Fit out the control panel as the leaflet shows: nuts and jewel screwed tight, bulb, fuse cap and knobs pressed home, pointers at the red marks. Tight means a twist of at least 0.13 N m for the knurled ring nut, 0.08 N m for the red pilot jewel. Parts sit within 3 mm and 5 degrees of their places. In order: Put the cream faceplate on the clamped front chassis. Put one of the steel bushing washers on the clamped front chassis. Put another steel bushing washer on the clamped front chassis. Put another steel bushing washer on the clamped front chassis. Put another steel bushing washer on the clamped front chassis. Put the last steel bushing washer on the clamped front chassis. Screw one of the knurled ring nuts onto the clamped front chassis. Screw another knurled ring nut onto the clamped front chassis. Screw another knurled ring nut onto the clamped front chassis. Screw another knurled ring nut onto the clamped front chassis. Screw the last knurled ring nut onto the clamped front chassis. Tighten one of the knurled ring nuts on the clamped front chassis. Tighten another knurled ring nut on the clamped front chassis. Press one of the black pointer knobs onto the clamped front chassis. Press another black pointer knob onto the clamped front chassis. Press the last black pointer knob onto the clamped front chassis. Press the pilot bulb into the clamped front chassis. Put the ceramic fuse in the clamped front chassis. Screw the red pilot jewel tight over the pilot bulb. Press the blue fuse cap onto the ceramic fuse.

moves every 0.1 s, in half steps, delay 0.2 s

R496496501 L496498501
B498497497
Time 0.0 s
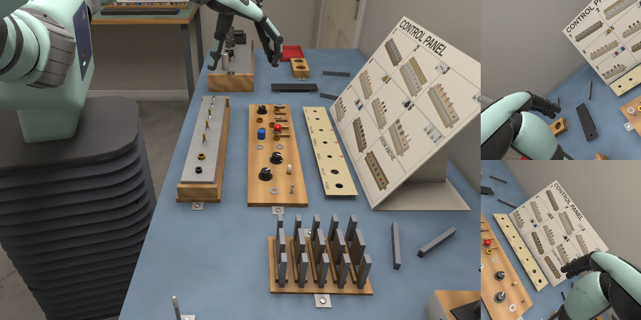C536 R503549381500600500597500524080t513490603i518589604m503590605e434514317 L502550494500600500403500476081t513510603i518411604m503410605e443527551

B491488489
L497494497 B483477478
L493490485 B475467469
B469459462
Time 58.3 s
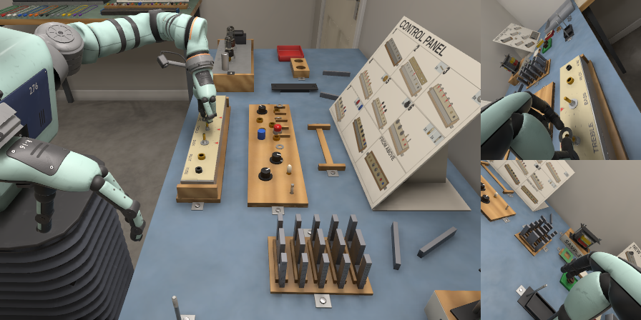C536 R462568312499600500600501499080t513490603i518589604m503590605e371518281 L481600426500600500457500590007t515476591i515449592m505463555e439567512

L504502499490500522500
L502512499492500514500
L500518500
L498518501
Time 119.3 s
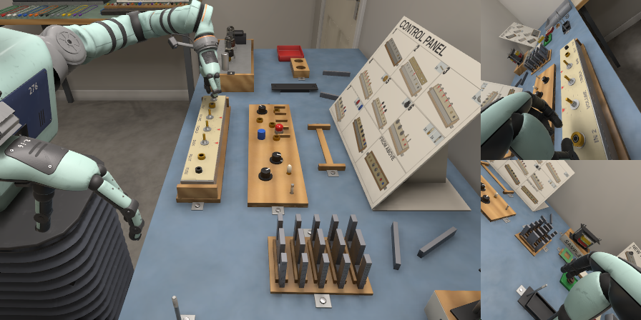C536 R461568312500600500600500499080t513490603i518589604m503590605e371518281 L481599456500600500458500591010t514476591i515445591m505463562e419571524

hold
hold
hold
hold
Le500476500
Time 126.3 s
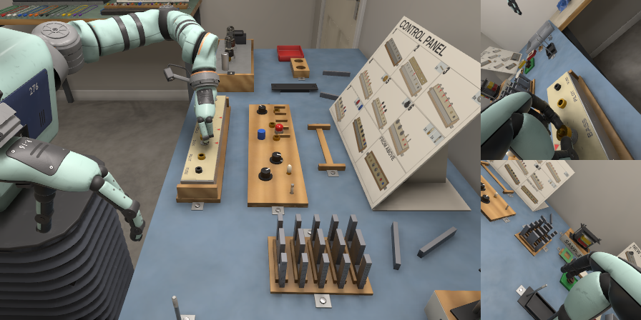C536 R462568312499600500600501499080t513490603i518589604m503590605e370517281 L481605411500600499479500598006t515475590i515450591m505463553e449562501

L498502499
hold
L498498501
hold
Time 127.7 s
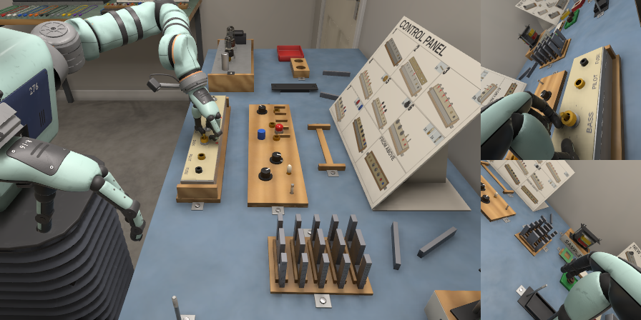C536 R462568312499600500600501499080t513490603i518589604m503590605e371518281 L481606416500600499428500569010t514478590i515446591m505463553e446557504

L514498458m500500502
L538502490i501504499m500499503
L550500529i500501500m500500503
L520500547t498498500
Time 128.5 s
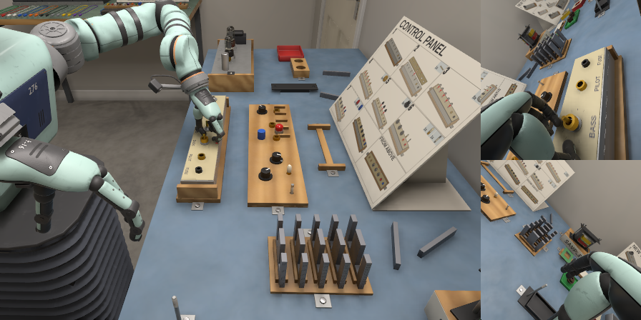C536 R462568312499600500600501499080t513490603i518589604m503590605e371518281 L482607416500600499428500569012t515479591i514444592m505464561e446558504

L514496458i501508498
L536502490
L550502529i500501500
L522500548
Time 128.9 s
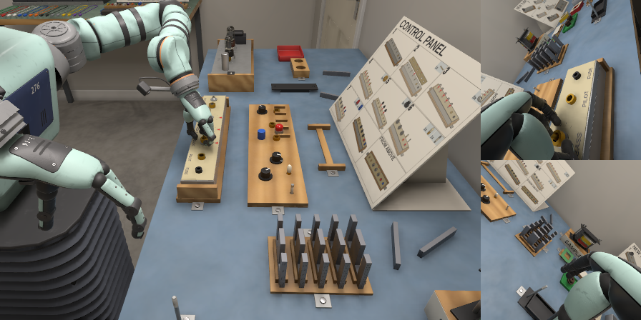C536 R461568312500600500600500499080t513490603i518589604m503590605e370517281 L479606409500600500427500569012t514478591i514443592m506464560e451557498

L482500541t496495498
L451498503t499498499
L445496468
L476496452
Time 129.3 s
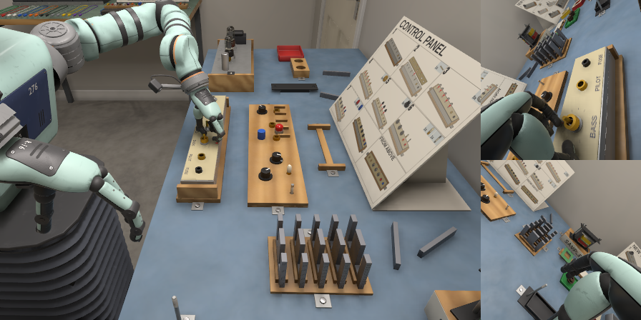C536 R462568312499600500600501499080t513490603i518589604m503590605e371518281 L482606415500600500428500569012t514478591i514444592m506464562e447558504

L514498458t500501500i501508497
L540504491
L550502529i500501500m499500503
L522500548t498498500i500500501m500499501
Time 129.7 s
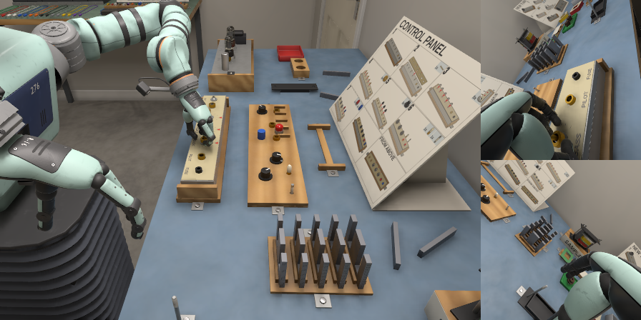C536 R461568312500600500600500499080t513490603i518589604m503590605e370517281 L479606408500600500427500569012t514478590i514443592m506464560e451558498

L484500543t496495499
L453498505
L445496468
L476496452
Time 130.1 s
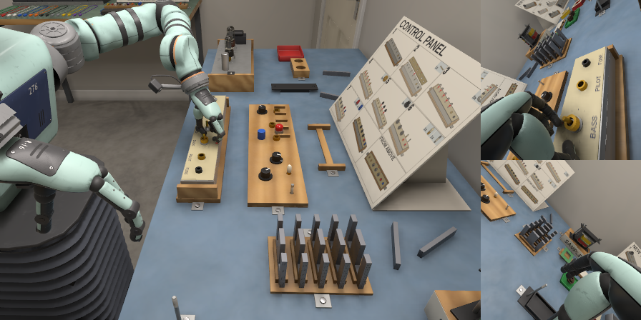C536 R462568312499600500600501499080t513490603i518589604m503590605e371518281 L482607415500600500428500569013t515479591i514443592m505463562e447558504

L514496458i501508497
L538504490
L550502529i500501500m499500502
L522500548
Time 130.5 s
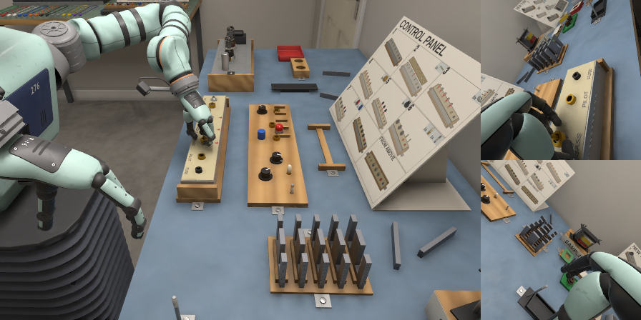C536 R461568312500600500600500499080t513490603i518589604m503590605e370517281 L479606408500600500427500569012t514478591i514443592m506463560e451558498

L484500543i500499500
L453498505
L445496468
L476496452
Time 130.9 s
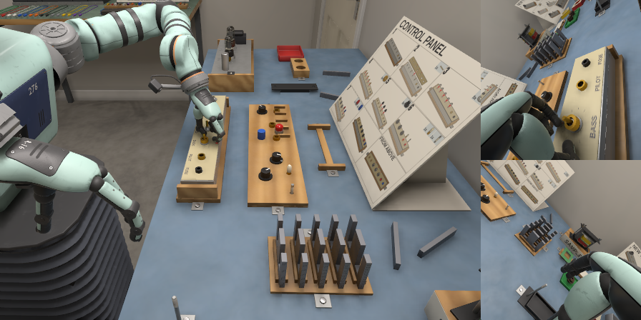C536 R462568312499600500600501499080t513490603i518589604m503590605e371518281 L482607415500600500428500569012t514478591i514444592m505463562e447558504

L514496458i501508498
L536502490
L551502527i500501500
L522502546
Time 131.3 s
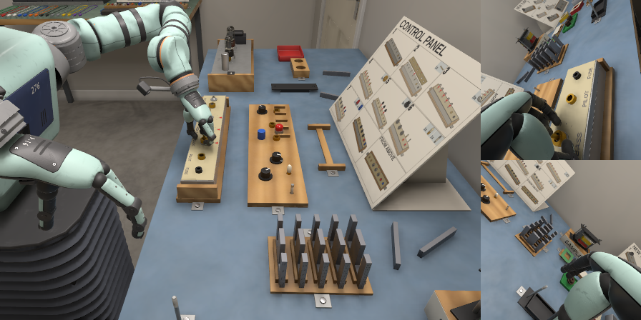C536 R462568312500600500600500499080t513490603i518589604m503590605e370517281 L479606409500600500427500569012t514478591i514442591m505464560e451558498

L482502541t496495498
L453498505t499498499
L444494470
L476496454e529496465
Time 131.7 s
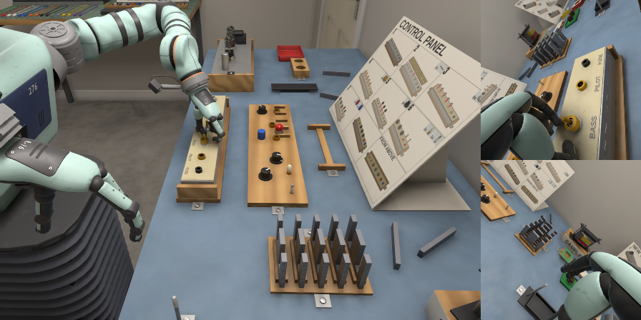C536 R462568312499600500600501499080t513490603i518589604m503590605e371518281 L482607415500600500428500569013t514478591i514443591m505463562e447558503

L512498458i501508498
L538504490t500501500i501504499
L552502529i500501500
L522500546
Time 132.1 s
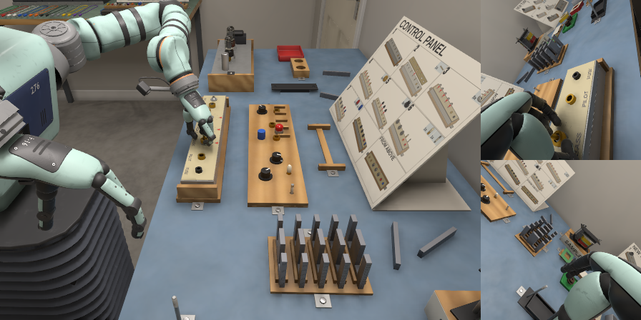C536 R461567312500600500600500499080t513490603i518589604m503590605e370517281 L479606408500600500427500569012t514478590i514443592m505464560e451557498

L482502541t496496499
L453498505
L445494468
L474496451
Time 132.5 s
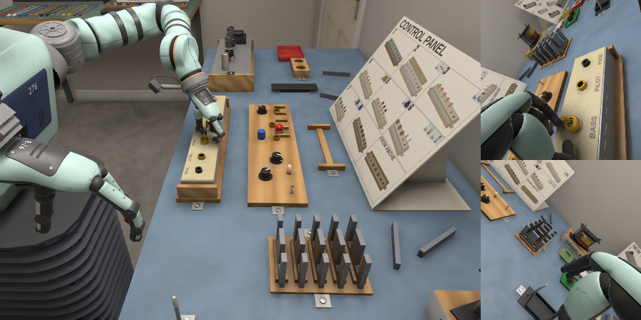C536 R462568312499600500600501499080t513490603i518589604m503590605e371517281 L482607415500600500428500569013t514479590i514443592m505463562e447558503

L512498458i501508498
L538504490
L552502527
L525500543
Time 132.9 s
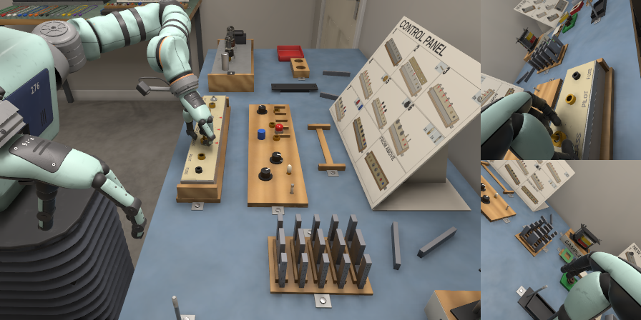C536 R461568312500600500600500499080t513490603i518589604m503590605e370517281 L479606408500600500427500569012t514478591i514443592m505464560e451557498

L490502537t495495498
L455498504t499498499
L439496474i500499500
L469496464i500501499
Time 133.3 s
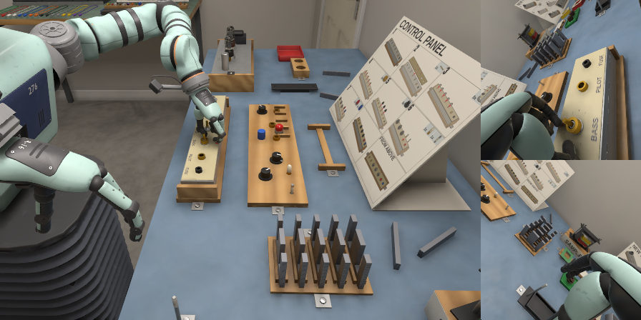C536 R462568312499600500600501499080t513490603i518589604m503590605e371517281 L483607415500600500428500569013t514478591i514443592m505463562e447558503

L504496466i501507498
L534504489
L554504522500494500500i500501500m500500503
L527502537500460500500
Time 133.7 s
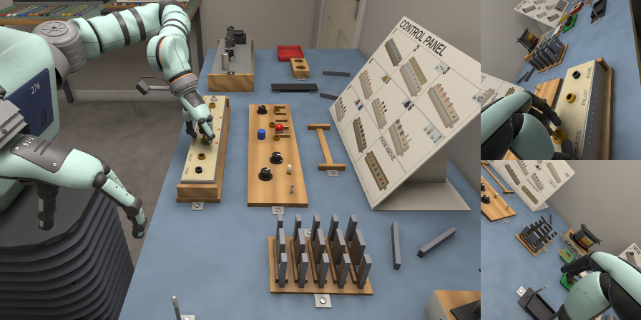C536 R462568312500600500600500499080t513490603i518589604m503590605e370517281 L478606409500600500427500569012t514478590i514442592m505463560e451557499

L489502532500424500500
L475500507500408500500
L480498484501410498500
L490496483503444497500
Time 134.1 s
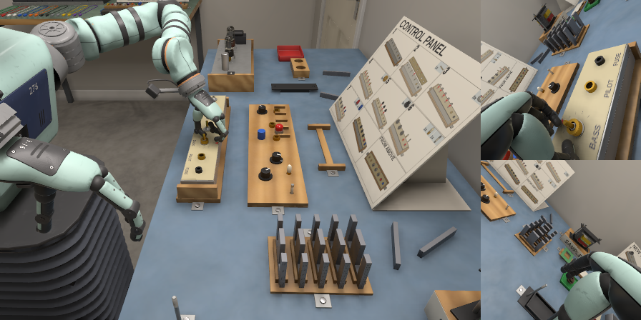C536 R462568312499600500600501499080t513490603i518589604m503590605e371517281 L483607415499600500410499544012t514478590i514443592m505464563e450556499

hold
hold
L499498504500500500500
hold
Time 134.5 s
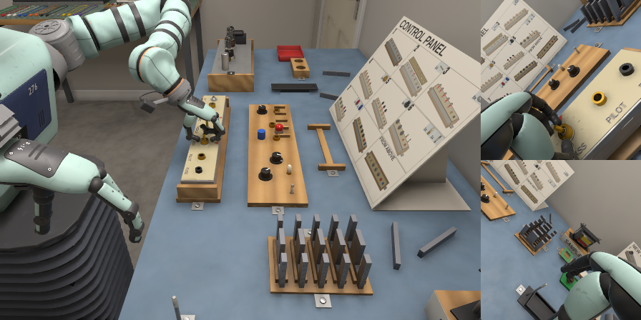C536 R462568311499600500600501499080t513490603i518589604m503590605e371517281 L481607412500600500400500503012t514478590i514443592m505464563e457550488

hold
L496498499
L496498499
hold
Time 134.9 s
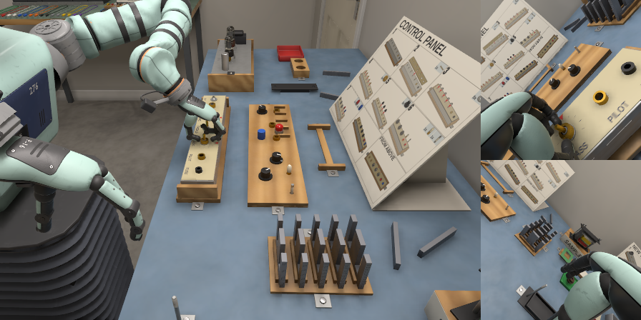C536 R462568312499600500600501499080t513490603i518589604m503590605e371517281 L481607413500600500400500503012t514478590i514443592m505464563e457550487

hold
L496494513
L495492526
L486494519
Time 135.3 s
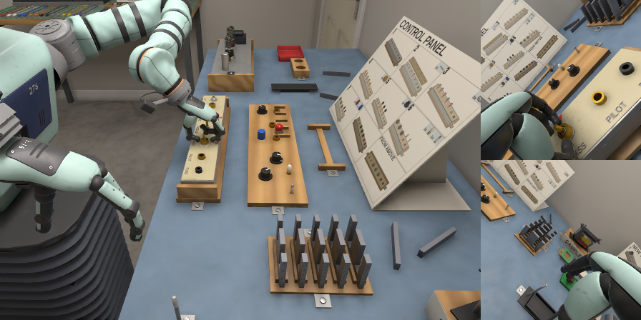C536 R462568311499600500600501499080t513490603i518589604m503590605e371517281 L480607413500600500400500503012t514478590i514443592m505464563e457550487

L479496502
L480496469
L485498442
L507498452499500502500
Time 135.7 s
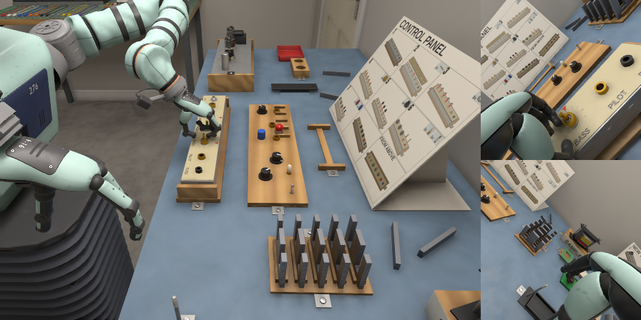C536 R462568312500600500600500499080t513490603i518589604m503590605e370517281 L477606414500600500400500503012t514478590i514443592m505464563e455549490

L525498478i501507498
L532506518
L526504555i500501500
L496500549
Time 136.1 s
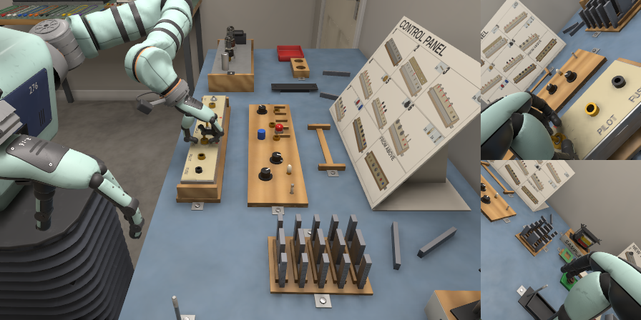C536 R461568312500600500600500499080t513490603i518589604m503590605e371517281 L481606408500600500400500503012t514478590i514443591m505464561e459549482

L473500523i500499500
L465500476
L471498440
L501496452i500501500
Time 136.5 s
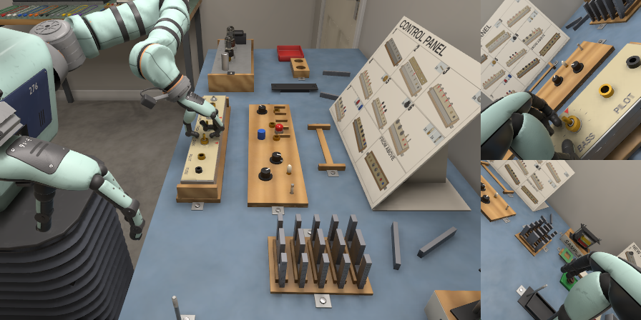C536 R462568312499600500600501499080t513490603i518589604m503590605e371517281 L479606415500600500400500503012t514478590i514443592m505464563e455550490

L523496479
L532504518i500503499
L526504553i500501500
L503500547
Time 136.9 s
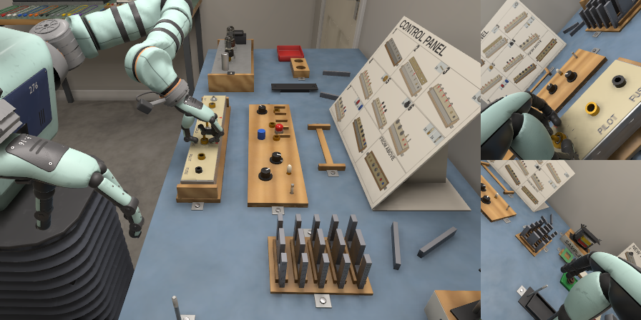C536 R461568312500600500600500499080t513490603i518589604m503590605e371517281 L481606409500600500400500503012t514478590i514443592m505464560e459549483

L485500525
L483502495
L492502477
L495500480
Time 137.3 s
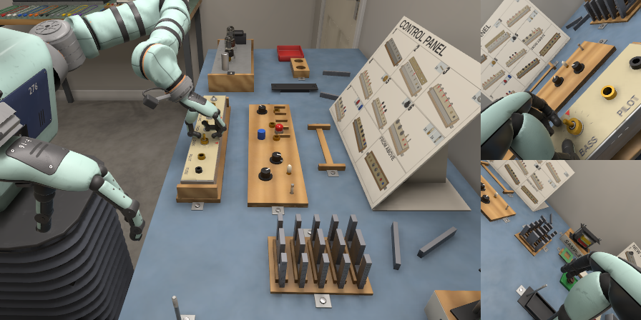C536 R462568312499600500600501499080t513490603i518589604m503590605e371517281 L481607415500600500400500503012t515478590i514443592m505464563e455550490

hold
hold
hold
hold
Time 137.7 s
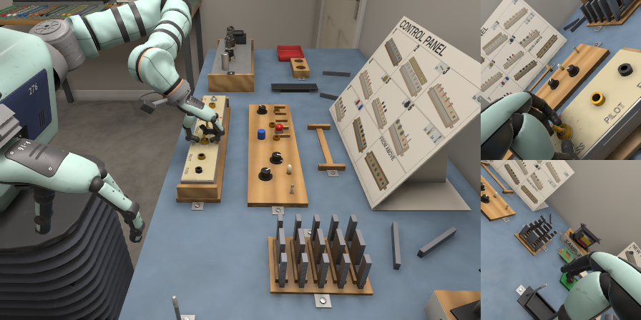C536 R462568311500600500600500499080t513490603i518589604m503590605e370517281 L480607412500600500400500503012t514478590i514443592m505464563e457550487

hold
hold
L499496502
hold
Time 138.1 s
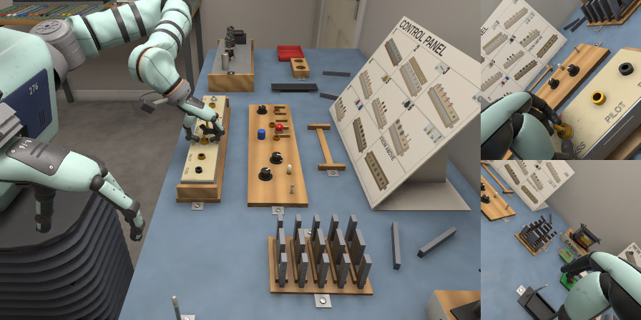C536 R462568312499600500600501499080t513490603i518589604m503590605e371517281 L480607412500600500400500503012t514478590i514443592m505464563e457550487

hold
hold
L498498501t501495500i501505500
hold
Lt500496500i500505500
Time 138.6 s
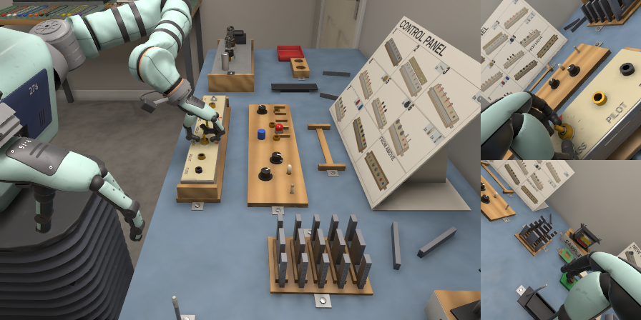C536 R462568311500600500600500499080t513490603i518589604m503590605e371517281 L480607412500600500400500503012t514478590i514443592m505464563e457550487

Lt499501500i500505500
Lt499502500i500501500
Lt500497498i501505497m500500498
Lt501492497i502508495m500500497
Lt501492496i502509494
Lt501491496i502510495m500500497
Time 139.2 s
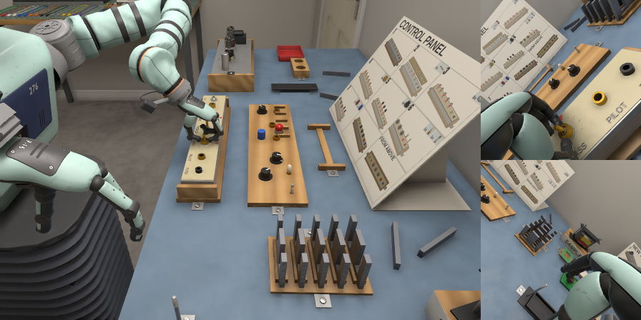C536 R462568311499600500600501499080t513490603i518589604m503590605e371517281 L480607412500600500400500503006t514475590i515449591m505464562e457550487

hold
Lm500500497
Lt501489495i502512494
L498498499500504500500t501487494i502514492m500500497
L498498499500512500500t501486493i502515491
L497498497500522500500t501484491i502517489m500500498
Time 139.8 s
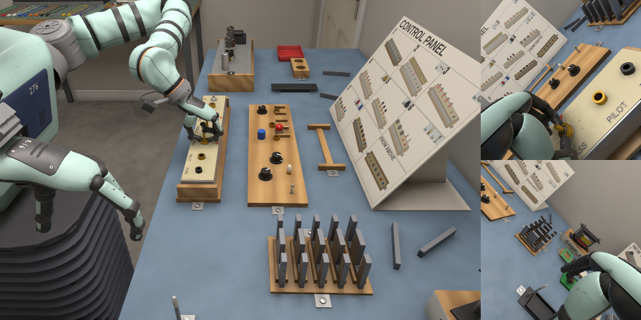C536 R462568312499600500600501499080t513490603i518589604m503590605e370517281 L480607412500600500400500503005t515474590i516449592m505463557e457550487

L497498497500530500500m500500498
L497498497500536500500
L497498497500538500500m500499498
L497498497500538500500
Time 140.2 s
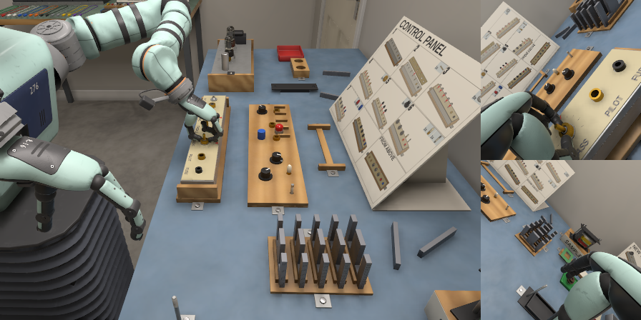C536 R462568312499600500600501499080t513490603i518589604m503590605e371517281 L481607412500600500402500517005t516474590i515449592m505463555e455553491

L495498495500536500500
L495498495500536500500
L493498494500538500500
L494498492500538500500
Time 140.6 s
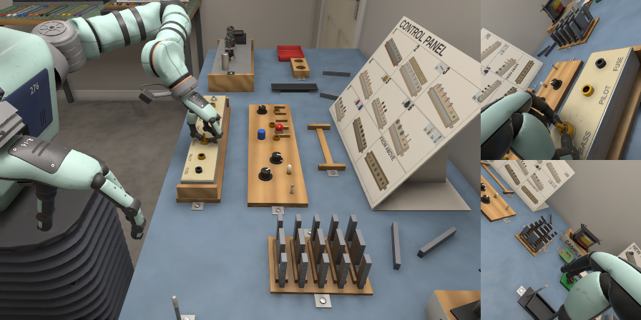C536 R462568312499600500600501499080t513490603i518589604m503590605e370517281 L481607413500600500410500544005t517473590i515449592m505463553e452556497

L492498491500538500500
L490498491500538500500
L490498491500540500500
L488498490500540500500
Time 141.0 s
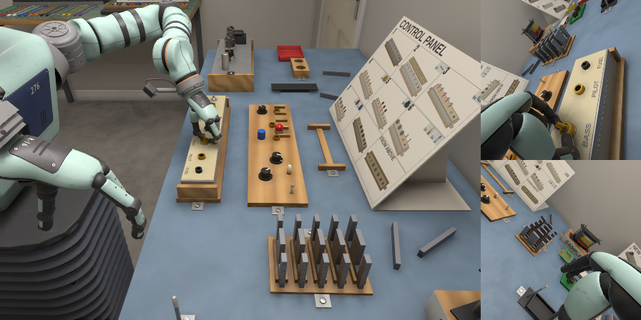C536 R462568312499600500600501499080t513490603i518589604m503590605e370517281 L482607413501600500425500566004t517473590i515449592m505462553e449559501

L486498490500538500500
L484496489499532502500
L482496491499520502500
L482496491502514501500
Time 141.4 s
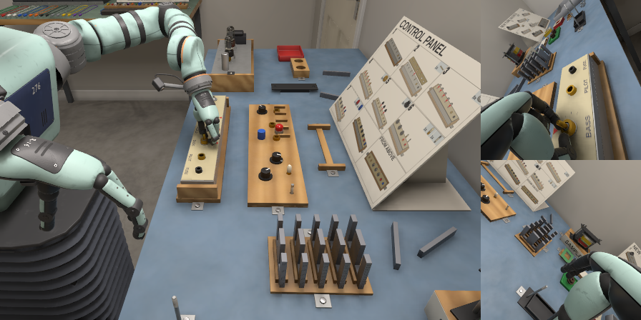C536 R462568312499600500600501499080t513490603i518589604m503590605e370517281 L482607413501600500447501585002t515470589i515450592m505462553e448560503

L480496490502512499500
L480498490500510500500
hold
hold
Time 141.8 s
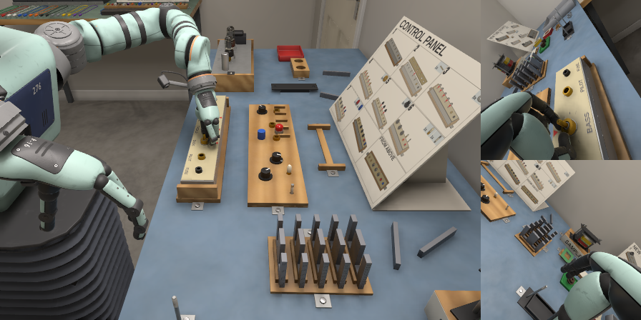C536 R462568312499600500600501499080t513490603i518589604m503590605e370517281 L483607413500600500456500590001t515470589i515450592m505462553e448561503

L480496490t501491496i503512493
L480494490t500497499i501505498
L480492490t500501500i500499500
L480488490t500502500
L489476495t501502500i500499499
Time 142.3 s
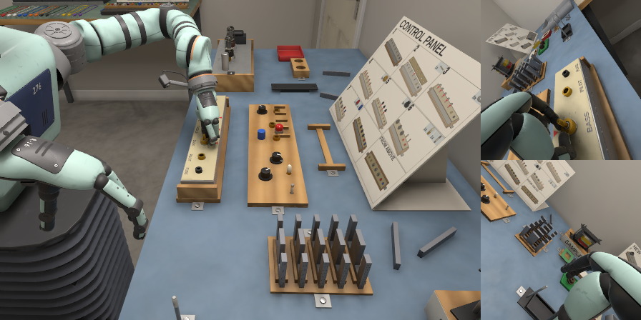C536 R462568312499600500600501499080t513490603i518589604m503590605e370517281 L483607413500600500458500591001t515469589i515450592m505462553e448561503

L507466504501498498500t501502499i500500498
L542468520500492500500t500506501i499495499m500500502
L572472531500484500500t499509502i499492500m500500505
L596482542500478500500i499494500m500502506
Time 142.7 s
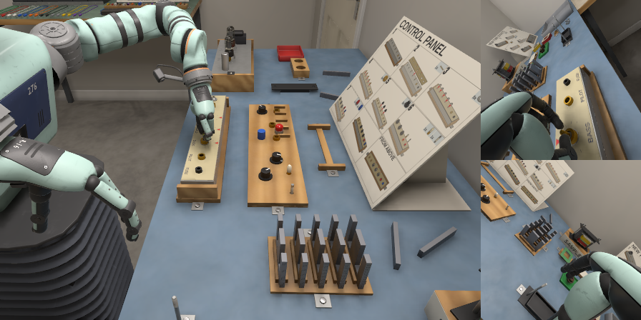C536 R461568311500600500600500499080t513490603i518589604m503590605e370517281 L481602412500600500458500591005t515472589i515447592m505462553e448559502

L609492550500476500500t500504500m500501506
L612504551501474498500t500502500m500500505
L609516550501474496500
L590540542501478498500
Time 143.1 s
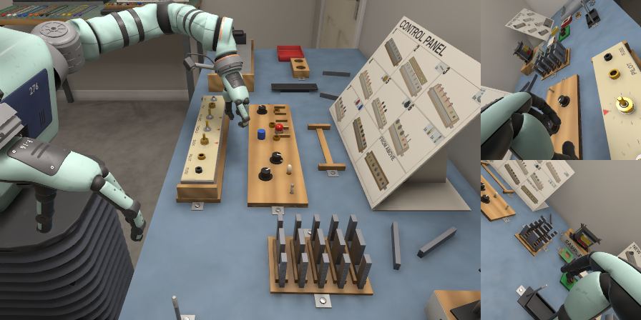C536 R462568312499600500600501499080t513490603i518589604m503590605e371517281 L502599420499600499445500584016t514480591i514440592m505464559e449558501

L566558531501484498500m500500501
L536556519
L510542507501496496500
L499522502
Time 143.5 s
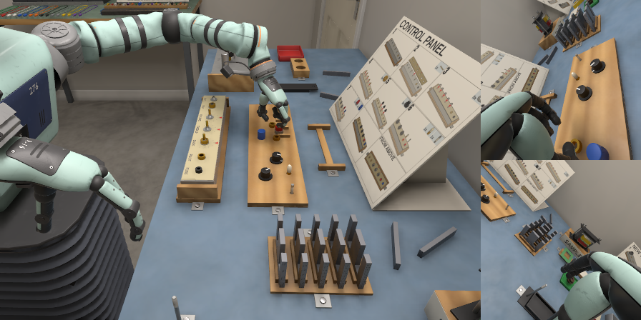C536 R462568312500600500600500499080t513490603i518589604m503590605e370517281 L522607429499600499433499574017t514481591i514440591m505463562e453564496

hold
hold
hold
L498510501t500497500i500503500e503500497
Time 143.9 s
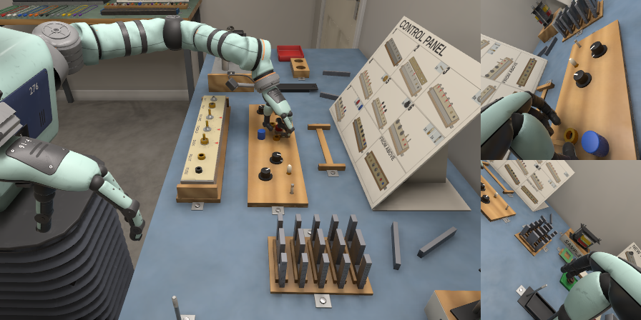C536 R462568312500600500600500499080t513490603i518589604m503590605e370517281 L524613430500600500431500573017t514481591i514440591m505463562e453568496

L498520501t501495500i501505500
L498516501t500495500
L498510501i500505500
Li500505500
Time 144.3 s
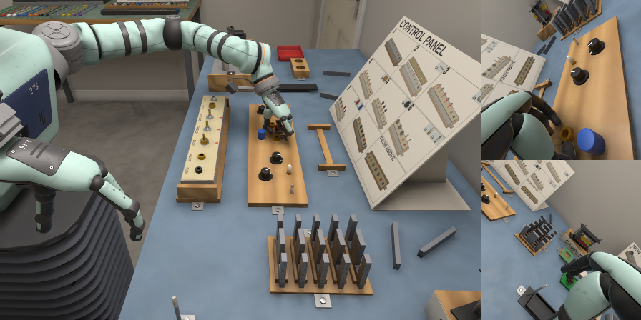C536 R462568312499600500600501499080t513490603i518589604m503590605e370518281 L524616430500600500431500573014t514479591i514442592m505463562e453568496

Lt500499500
Lt500498500i500505501
Lt500501500i500501500
Lt500499499i500502499m500500499
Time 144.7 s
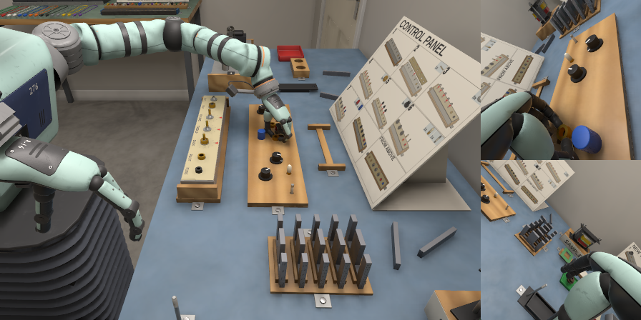C536 R461568312500600500600500499080t513490603i518589604m503590605e370517281 L524617430500600500431500573008t514476591i515447591m505463562e453569496

L498498501t501496497i501504497m500500497
L498482501i501504498
L494462500t501496499i501504499m500500497
L476440497500504500500t500498500i500502500m500500497
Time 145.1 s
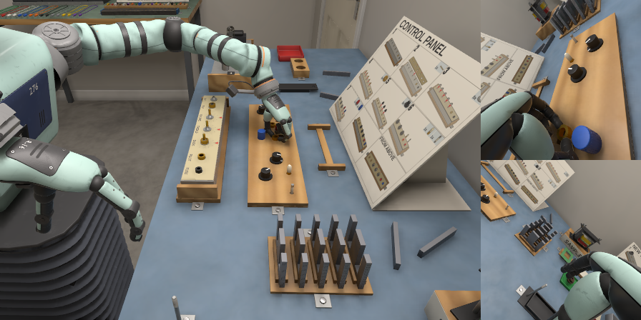C536 R462568312499600500600501499080t513490603i518589604m503590605e370518281 L524617430500600500431500573007t514476590i515449591m505463561e453569496

L454428495500510500500t500499500
L425434493500516500500m500500498
L402446493499520502500t500498499i501503499
L388468491499524502500t500497499m500499498
